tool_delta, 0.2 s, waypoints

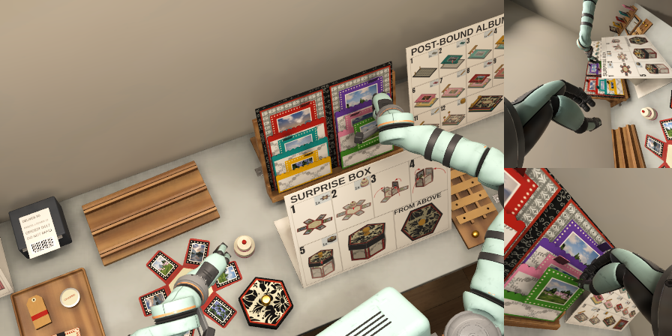R 303 1453 818, 6 98 16, -3 -16 99, 0, tips 12 34 104, 17 42 102, 4 50 105. L -81 1326 405, -9 90 43, -63 29 -72, 21, tips 12 -22 104, 20 -56 106, 5 -56 105. Base. Camera 1676, 0 91 42, 100 0 0

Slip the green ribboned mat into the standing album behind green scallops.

R507508510495502500500t502507497i500496497m500500500 L500500500500500500501t500500500i500500500m500500500 B500500500
